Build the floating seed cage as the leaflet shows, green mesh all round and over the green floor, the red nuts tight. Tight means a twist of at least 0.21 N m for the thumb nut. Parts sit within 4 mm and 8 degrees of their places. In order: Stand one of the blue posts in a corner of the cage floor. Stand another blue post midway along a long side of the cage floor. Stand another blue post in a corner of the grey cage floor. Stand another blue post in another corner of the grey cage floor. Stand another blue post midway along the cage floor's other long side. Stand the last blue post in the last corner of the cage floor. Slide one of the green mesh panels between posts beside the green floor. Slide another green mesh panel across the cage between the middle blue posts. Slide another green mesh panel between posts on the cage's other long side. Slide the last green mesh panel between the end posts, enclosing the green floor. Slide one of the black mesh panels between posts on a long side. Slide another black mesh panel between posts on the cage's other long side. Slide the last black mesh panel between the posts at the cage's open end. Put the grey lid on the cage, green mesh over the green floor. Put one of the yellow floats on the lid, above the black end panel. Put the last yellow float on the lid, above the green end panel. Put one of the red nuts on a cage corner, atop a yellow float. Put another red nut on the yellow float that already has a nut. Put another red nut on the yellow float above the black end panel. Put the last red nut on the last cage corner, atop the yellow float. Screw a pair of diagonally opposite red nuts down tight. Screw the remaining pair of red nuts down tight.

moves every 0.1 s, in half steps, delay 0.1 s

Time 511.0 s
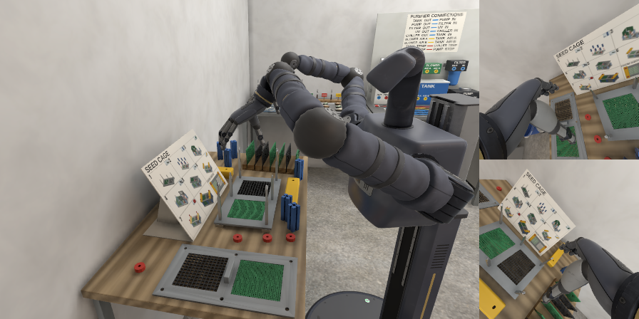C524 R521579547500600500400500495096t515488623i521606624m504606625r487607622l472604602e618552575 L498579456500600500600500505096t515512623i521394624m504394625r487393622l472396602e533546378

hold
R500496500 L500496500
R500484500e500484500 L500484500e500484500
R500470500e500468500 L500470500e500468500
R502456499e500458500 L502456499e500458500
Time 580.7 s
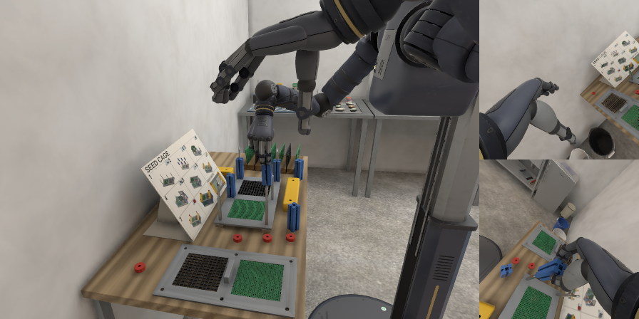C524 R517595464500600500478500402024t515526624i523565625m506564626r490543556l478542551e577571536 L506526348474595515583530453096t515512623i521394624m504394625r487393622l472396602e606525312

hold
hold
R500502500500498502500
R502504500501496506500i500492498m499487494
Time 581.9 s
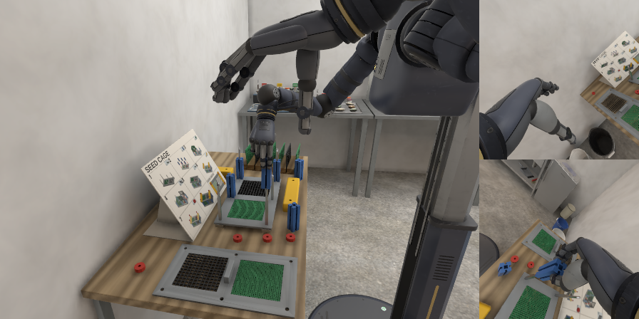C524 R517599464496600500480499402024t515526624i524565625m506564625r490543556l478542551e579572537 L506526348474595515583530453096t515512623i521394624m504394625r487393622l472396602e606525312

hold
hold
R500516500
R500534500
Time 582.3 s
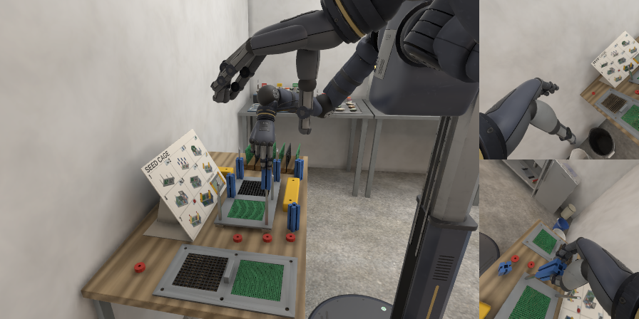C524 R517600464496600500481499402024t515526624i524565625m506564625r490543556l478542551e579572537 L506526348474595515583530453096t515512623i521394624m504394625r487393622l472396602e606525312

R502550500
R500556500
R500562502500500498500
R500562502
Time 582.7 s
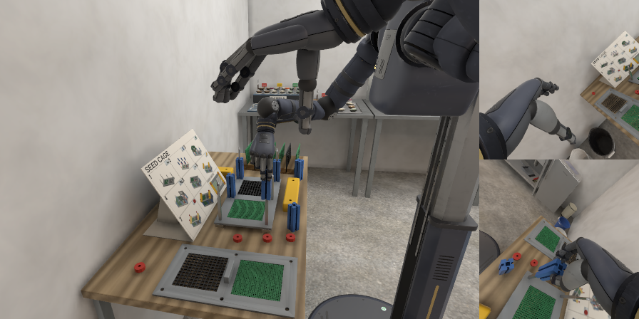C524 R517611464496600500481499402024t515526624i524565625m506564625r490543556l478542551e582574535 L506526348474595515583530453096t515512623i521394624m504394625r487393622l472396602e606525312

R500562500
R500562500500502500500
R500562500e514514480
R500560500
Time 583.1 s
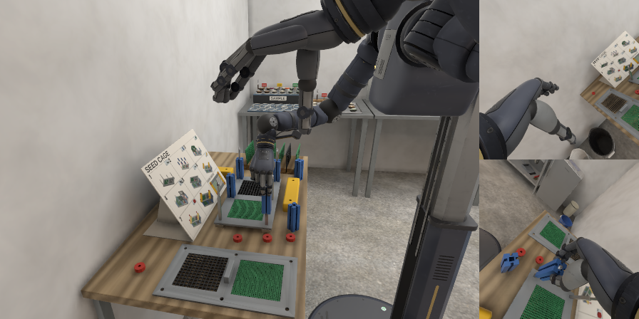C524 R517625464497600500481499402024t515526624i524565625m506564625r490543556l478542551e584576533 L506526348474595515583530453096t515512623i521394624m504394625r487393622l472396602e606525312

R502552500
R500540500
R500526500500500500500
R500514500
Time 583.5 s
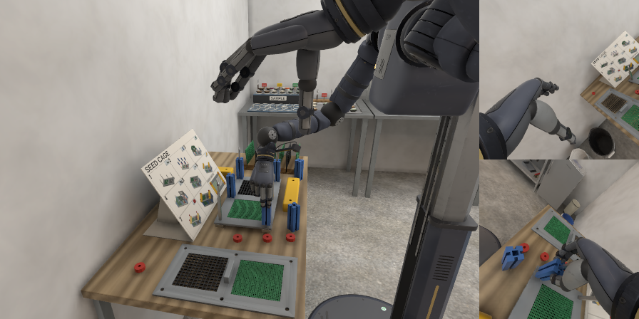C524 R517636464498600500480499402024t515526624i524565625m506564625r490543556l478542551e586578530 L506526348474595515583530453096t515512623i521394624m504394625r487393622l472396602e606525312

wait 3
Rt500516496i499494499m500490496
R500498502t500505499i500498500m500496499
Rt500499500i500501500m500501500
R500494500t500498500i500502500m500502500
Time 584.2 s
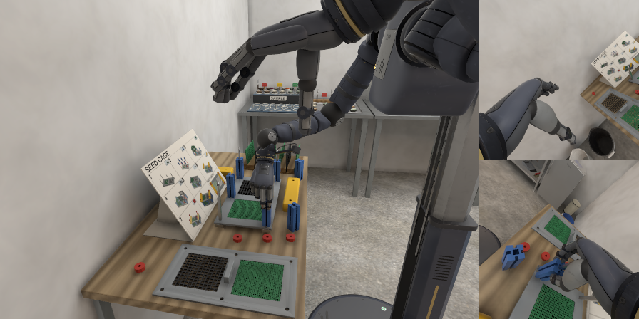C524 R517636464498600500481499402025t515525624i524565625m506565625r490543556l478542551e586579529 L506526348474595515583530453096t515512623i521394624m504394625r487393622l472396602e606525312

R500482500t500497500i500503500m500503500
R500464500t500496500i500504500m500504500
R500438502t500491500i500510500m500512500r500498503l501498502
R500414508500502500500t500493500i500509500r500499503l501498503
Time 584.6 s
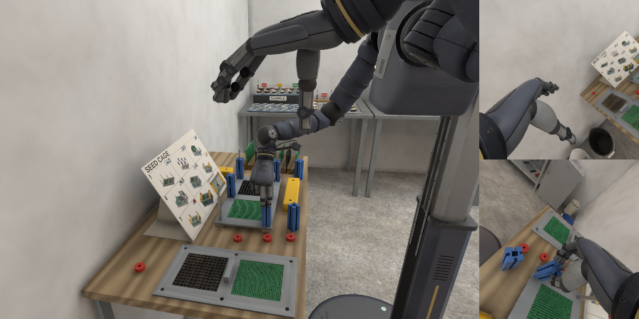C524 R517632464497600500480499402032t515521625i524569625m506568626r490543556l478542551e586578530 L506526348474595515583530453096t515512623i521394624m504394625r487393622l472396602e606525312

R498404527500506502500t500496500r500498506l500498506
R498406548500508502500r500499504l500499505
R499426570500512502500
R497446587500514502500r500500502l501500502
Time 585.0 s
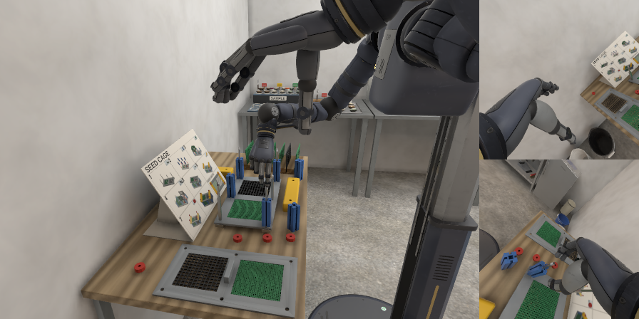C524 R517613470496600500477499403048t515515625i524578625m506579626r490541562l478539557e585574538 L506526348474595515583530453096t515512623i521394624m504394625r487393622l472396602e606525312

R497470585500512502500r500500502l501500502
R496486575502510502500r500500502
R499496560502508502500r500500502l500500501
R502500553500506502500
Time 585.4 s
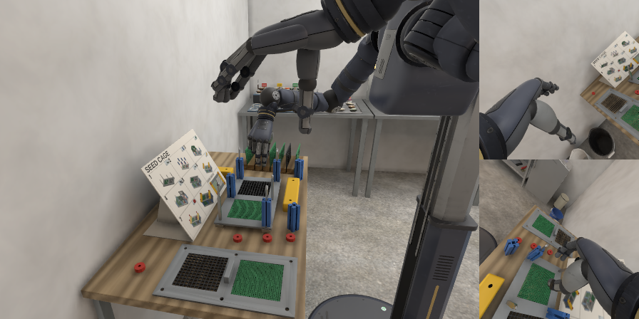C524 R516605487494600501468500405048t515515625i524578625m506579626r490541564l479539559e591569549 L506526348474595515583530453096t515512623i521394624m504394625r487393622l472396602e606525312

R508502570500508502500
R516500591502512502500
R531500600503514503500e568474546
R541500601501514504500e578470546
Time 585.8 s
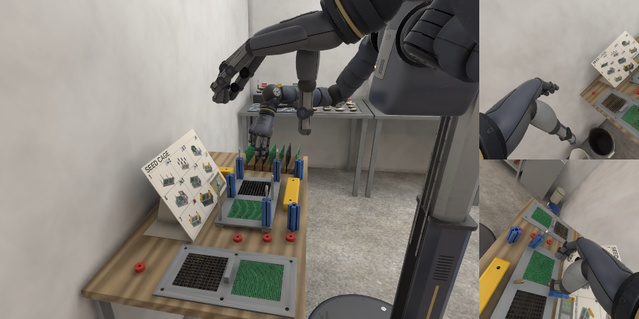C524 R518605503493600503461500408048t515515625i524578625m506579626r490541565l479539560e599565557 L506526347474595515583530453096t515512623i521394624m504394625r487393622l472396602e606525312

R553502597501514504500
R560500591503516503500
R563500580503514503500
R563500570502512502500
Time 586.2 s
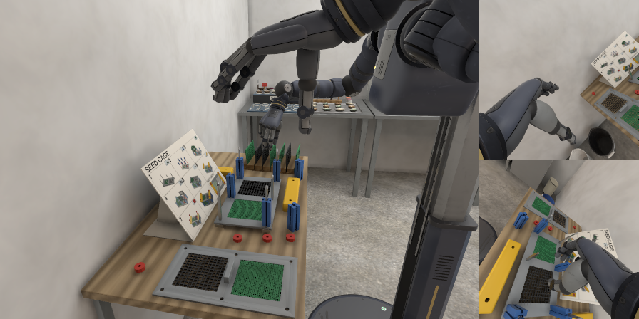C524 R528605524490599505451499413048t515515625i524578625m506579626r490541565l479539560e618556567 L506526348474595515583530453096t515512623i521394624m504394625r487393622l472396602e605525312

R551500552502510502500
R537502539502508502500
R542506540502508500500
R554508549502510500500
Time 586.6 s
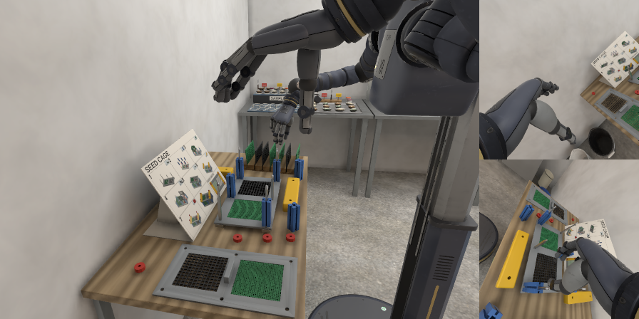C524 R540605537489599507444500417048t515515625i524578625m506579626r490541565l479539560e631543573 L506526348474595515583530453096t515512623i521394624m504394625r487393622l472396602e606525312

R561516554502510502500e557444506
R564526555503510503500e569488480
R564546555502512502500
R559568552502512502500
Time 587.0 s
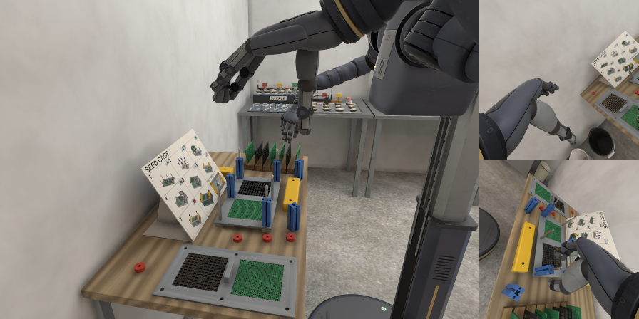C524 R552608548488599509438500421048t515515625i524578625m506579626r490541565l479539560e644533574 L506526348474595515583530453096t515512623i521394624m504394625r487393622l472396602e605525312

R544582541502510502500
R526590525502506500500
R513578511502504500500
R505554503
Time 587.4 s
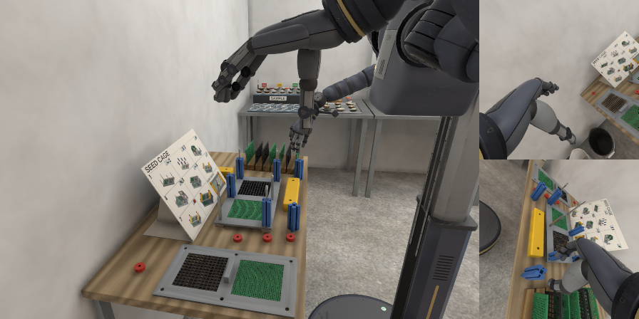C524 R562625557487599511433500426048t515515625i524578625m506579626r490541565l479539560e652541567 L506526348474595515583530453096t515512623i521394624m504394625r487393622l472396602e605525312

R502530498
hold
hold
hold
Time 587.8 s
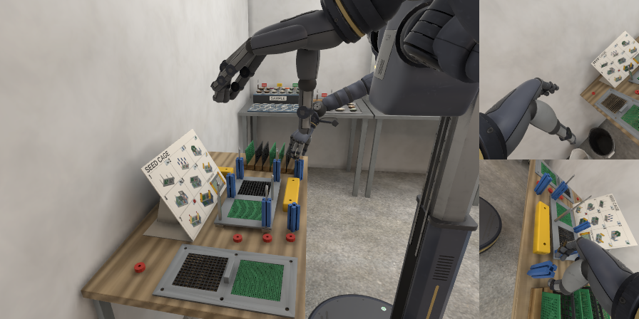C524 R563633557487598512432500427048t515515625i524578625m506579626r490541565l479539560e651547564 L506526348474595515583530453096t515512623i521394624m504394625r487393622l472396602e605525312

hold
R498518502t500505500i500495500m500494500
R500536500
R500540498t500505500i500495500m500494500
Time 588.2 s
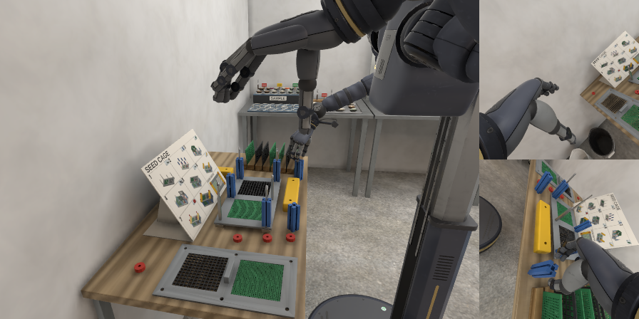C524 R563635558488598512432501427043t515517625i524575625m506576626r490541565l479539560e651548564 L506526348474595515583530453096t515512623i521394624m504394625r487393622l472396602e605525312

R500536500t500505500i500495500m500494500
R500522500t500504500i500495500m500494500
R500506500t500505500i500495500m500494500
Rt500505500i500495500m500494500
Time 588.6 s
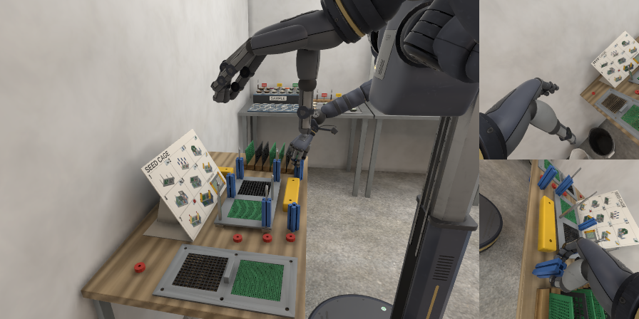C524 R562642557488598512432500427031t515523625i524569625m506568626r490541565l479539560e649553561 L506526348474595515583530453096t515512623i521394624m504394625r487393622l472396602e605525312

Rt500505500i500495500m500494500
Rt500502499i499499499m500498499
Rt501510498i499496499m500496498l500500499
Rt501519495i499493498m500492496r500500497l501500497
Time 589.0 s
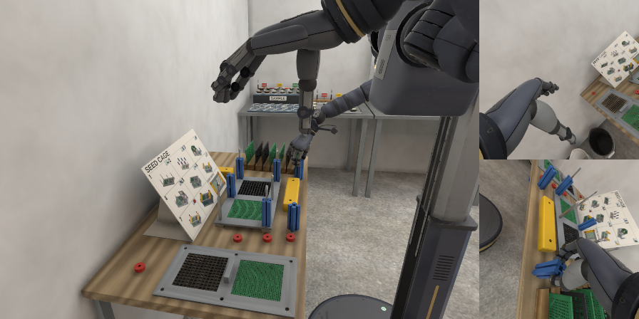C524 R562641557488598512432500427027t515523625i524566625m506565626r490541565l479539560e649553561 L506526348474595515583530453096t515512623i521394624m504394625r487393622l472396602e605525312

Rt502524493i499490497m499489495
Rr500500497l501501497
Ri498489497m499488495r500500497l501501497
hold
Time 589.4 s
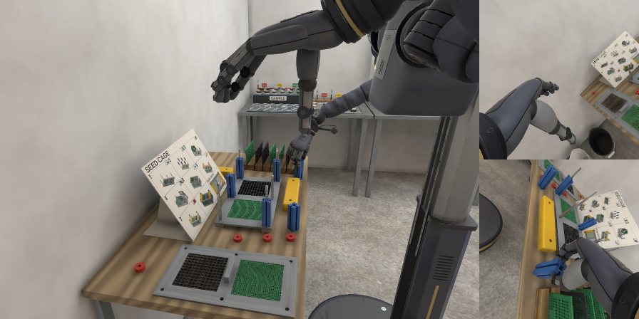C524 R562641558488598512432500427024t515526624i524565625m506565625r490541562l479539556e649553561 L506526348474595515583530453096t515512623i521394624m504394625r487393622l472396602e605525312

Rm500489496r500500497l500500498
hold
R500498500r500501497l500500498
R500486500
R500468500
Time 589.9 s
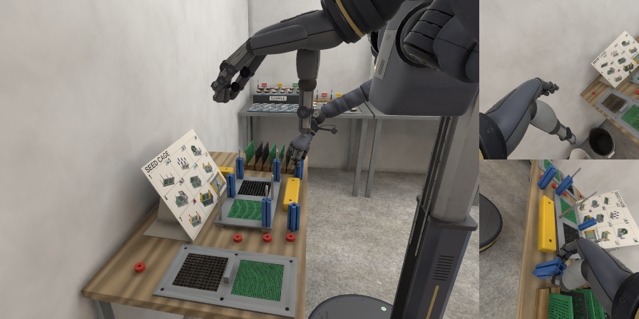C524 R562641557488598512432500427024t515526624i523565625m506565625r490541559l479540553e649553561 L506526348474595515583530453096t515512623i521394624m504394625r487393622l472396602e605525312

R500446502t501522493r499501498l500501499
R500430500
R497432495
R491444488500498500500r500501499l500501499
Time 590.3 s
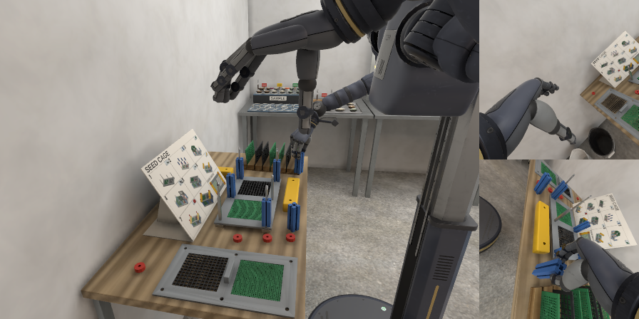C524 R562630558488598512432501427024t515526624i523565625m506565626r490542556l478541552e651545565 L506526348474595515583530453096t515512623i521394624m504394625r487393622l472396602e605525312

R478458468500492500500e484474522
R464466449500486500500
R452470435500482500500
R446470426500478500500
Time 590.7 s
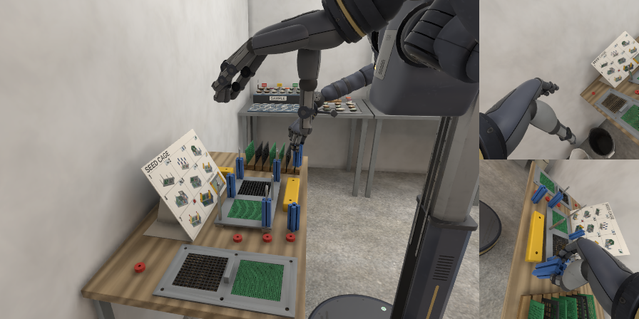C524 R558620551487598512436501423024t515526624i523565625m506565626r490543556l478542551e648539569 L506526348474595515583530453096t515512623i521394624m504394625r487393622l472396602e605525312

R443470423500474500500
R445470420498474500500
R445470420498474500500
R445470422498474500500
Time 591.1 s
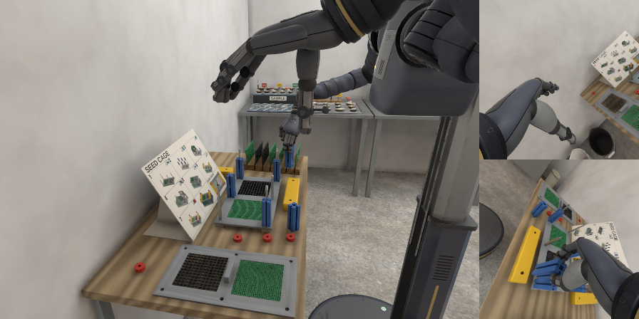C524 R546614534485598509451501413024t515526624i523565625m506565626r490543555l478542551e636547570 L506526348474595515583530453096t515512623i521394624m504394625r487393622l472396602e605525312

R445468422500474500500
R446468424500474500500
R449472430498478500500
R455478436498484500500
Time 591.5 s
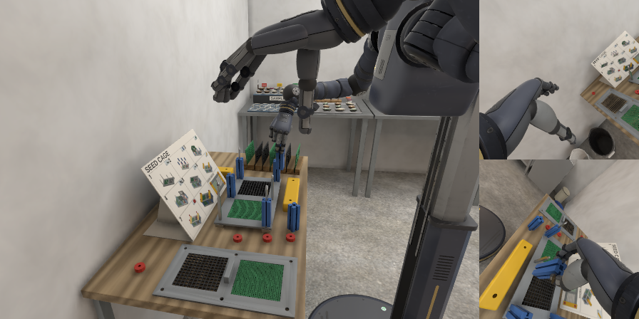C524 R534607517484598506470501405024t515526624i523565625m506565626r490543555l478542551e619558565 L506526348474595515583530453096t515512623i521394624m504394625r487393622l472396602e605525312

R469494454500490500500
R482508473
R493510489
hold
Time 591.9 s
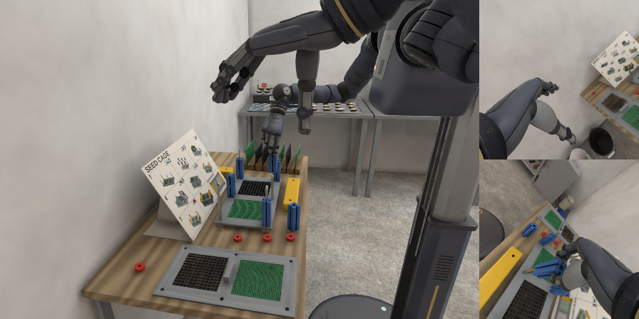C524 R526606506484599505478501402024t515526624i523565625m506565626r490543555l478542551e608564560 L506526348474595515583530453096t515512623i521394624m504394625r487393622l472396602e605525312

hold
hold
hold
hold
R500504498
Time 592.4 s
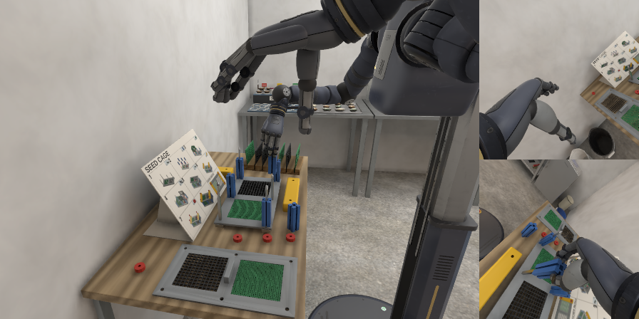C524 R526606506483599504478501402024t515526624i523565625m506565626r490543555l478542551e608564560 L506526348474595515583530453096t515512623i521394624m504394625r487393622l472396602e605525312

R501508496
R502508498
R502508500
R500510500
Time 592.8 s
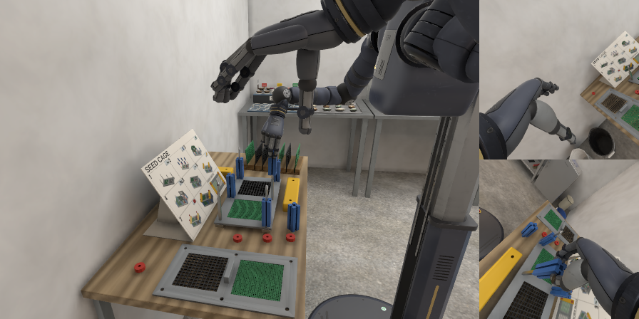C524 R526608505483599504478501403024t515526624i523565625m506565626r490543555l478542551e608565559 L506526348474595515583530453096t515512623i521394624m504394625r487393622l472396602e605525312

R500510500
R500508500
R500508500
hold
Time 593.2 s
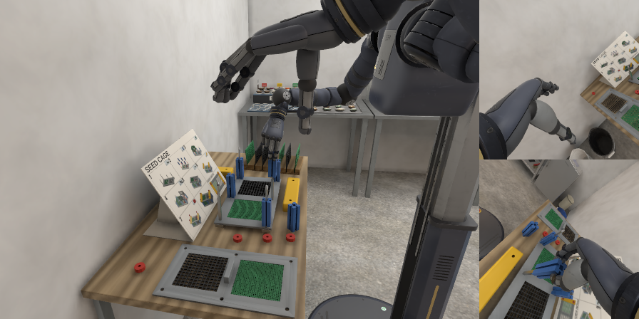C524 R526610505483599504478501403024t515526624i523565625m506565626r490543555l478542551e608565559 L506526348474595515583530453096t515512623i521394624m504394625r487393622l472396602e605525312

hold
hold
R502514500
R502530500e505512487
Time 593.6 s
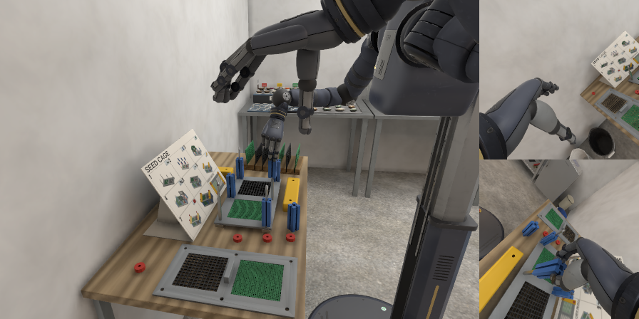C524 R526611505483599504478501403024t515526624i523565625m506565626r490543555l478542551e608566559 L506526348474595515583530453096t515512623i521394624m504394625r487393622l472396602e605525312

R500542500
R500548500
R500552502500498500500
R500554502
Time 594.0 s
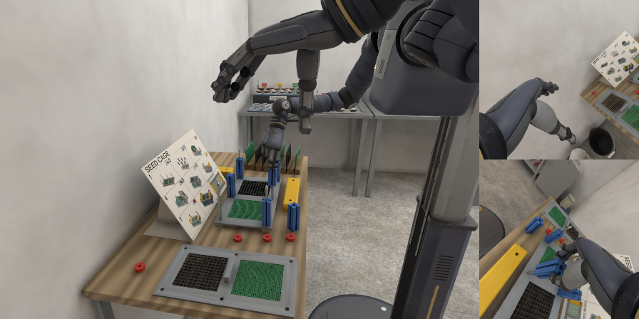C524 R526620505484599504478501402024t515526624i523565625m506565626r490543555l478542551e610568556 L506526348474595515583530453096t515512623i521394624m504394625r487393622l472396602e605525312

R500554502498500500500
R500552500
R500544500
R500534500
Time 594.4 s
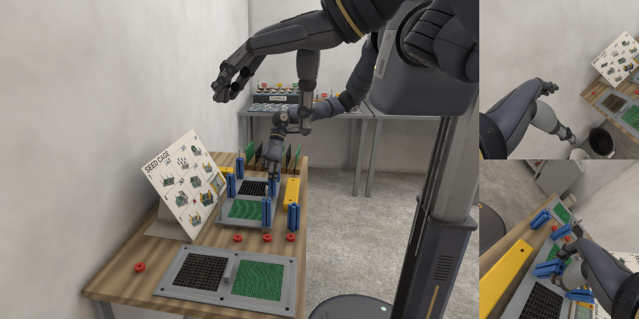C524 R526632506484599503478500402024t515526624i523565625m506565626r490543555l478542551e610571553 L506526348474595515583530453096t515512623i521394624m504394625r487393622l472396602e606525312

R500522500
R500512500
R500504500
hold
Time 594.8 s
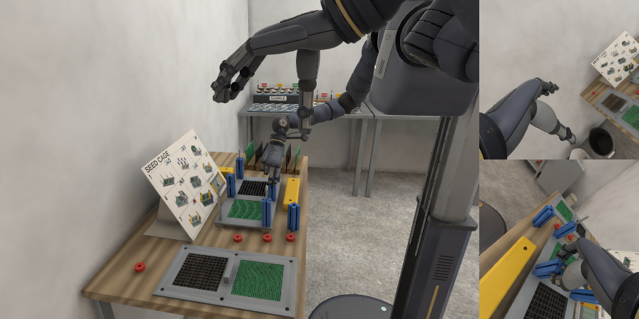C524 R526636506484599503478500402024t515526624i523565625m506565626r490543555l478542551e610572551 L506526348474595515583530453096t515512623i521394624m504394625r487393622l472396602e606525312

hold
Rt501511498i500495499m499494498
Rt499500500i500499500m500499500
R500496500t500499500i500501500m500501500
R500494502t500498500i500503500m500503500
R500484500t500497500i500504500m500504500
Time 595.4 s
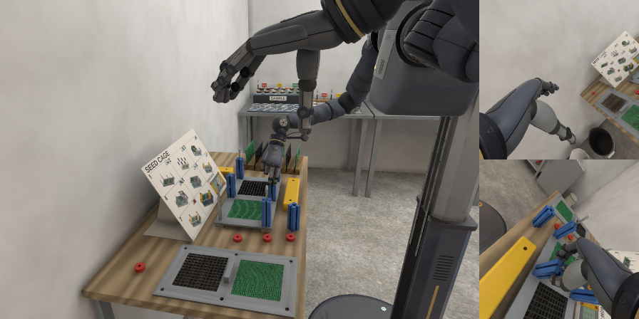C524 R526636505484599503478500402028t514524625i524566626m506567626r490543555l478542551e610572551 L506526348474595515583530453096t515512623i521394624m504394625r487393622l472396602e606525312

R500470498t500493500i500508500m500509500r500499502l500499501
R502456491500506498500t500492500i500510500m500510500r500498506l501497503
R506446480499512494500m500508499r500499504l501498505
R512454464498520490500r500498504
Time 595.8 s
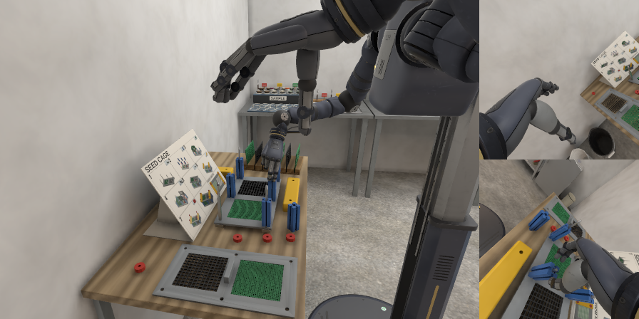C524 R527629504485599504475500403045t514517625i524576626m506577626r490541559l478539553e610571553 L506526348474595515583530453096t515512623i521394624m504394625r487393622l472396602e606525312

R516468451495528489500t501499500r500499505l500500502
R518482443495532489500l500501503
R517490441493532487500r500501503
R517496439493532487500m500499500r500500502l500500502e516532453
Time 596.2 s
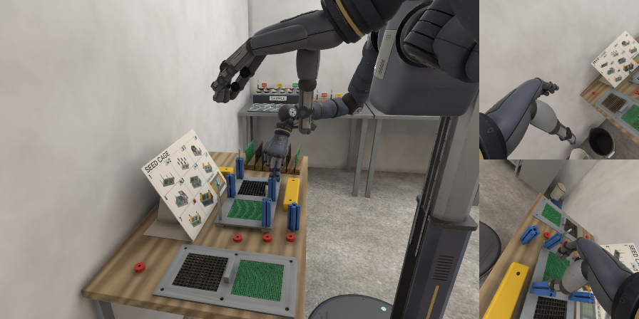C524 R530622493494600503456500410049t515515625i524578626m506579625r490540565l478540557e612573550 L506526348474595515583530453096t515512623i521394624m504394625r487393622l472396602e605525312

R517498441493532487500r500500501
R519500440491532490500l501500501
R519504440491532490500l501500501
R520508442491532490500
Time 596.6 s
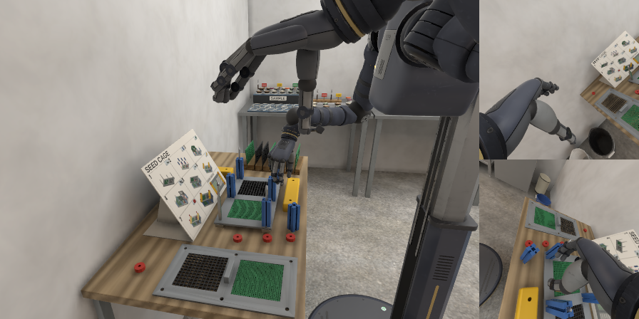C524 R535622480503600497435500424048t515515625i524578626m506578625r490540566l479540559e616580540 L506526348474595515583530453096t515512623i521394624m504394625r487393622l472396602e605525312

R520512442490532490500
R519522447490530492500
R516530451490528494500
R513538466493520495500
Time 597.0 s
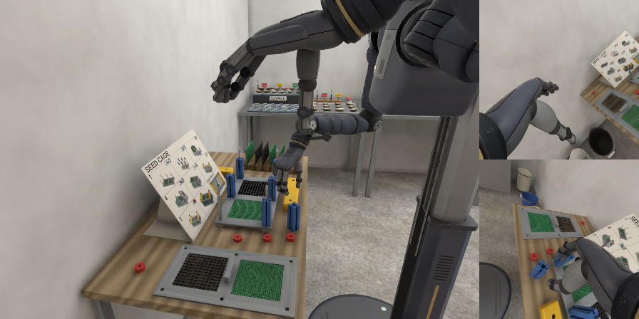C524 R539626468508599488419500441048t515515625i524578626m506578625r490540566l479539559e622585527 L506526348474595515583530453096t515512623i521394624m504394625r487393622l472396602e605525312

R508542480497512497500
R502528491
hold
hold
